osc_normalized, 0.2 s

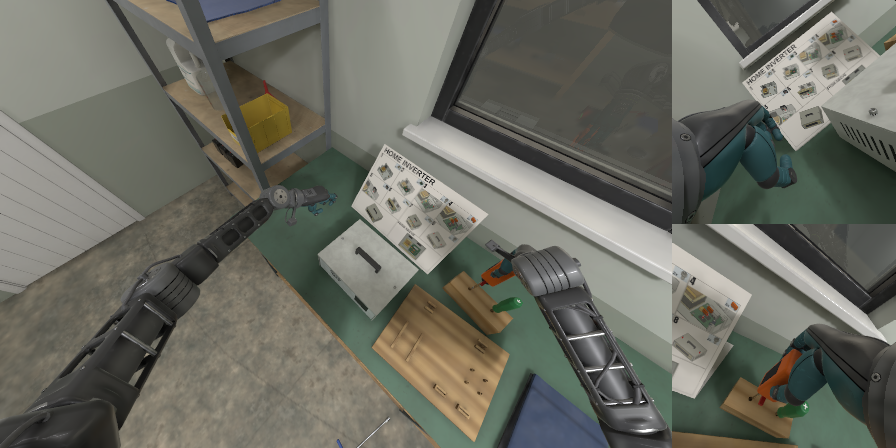R 517 -378 253, 0 0 -100, 74 -68 0, 36, tips 16 21 124, 20 72 125, 4 72 125, -13 70 121. L 695 144 139, 23 -25 -94, -62 71 -34, 14, tips 17 -26 106, 17 -68 107, 6 -43 74, -10 -40 66. Base. Head 11 59. Camera 226 14 826, 51 10 -86, 20 -98 0

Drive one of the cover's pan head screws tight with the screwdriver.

[0.001, -0.003, 0.049, 0.000, 0.000, 0.000, 0.57, 0.000, 0.000, 0.000, 0.000, 0.000, 0.000, 0.000, 0.000, 0.000, 0.000, 0.000, 0.000, 0.000, 0.000, 0.000, 0.000, 0.000, 0.000, 0.70, 0.000, 0.000, 0.000, 0.000, 0.000, 0.000, 0.000, 0.000, 0.000, 0.000, 0.000, 0.000, 0.000, 0.000, 0.000, 0.000, 0.000]
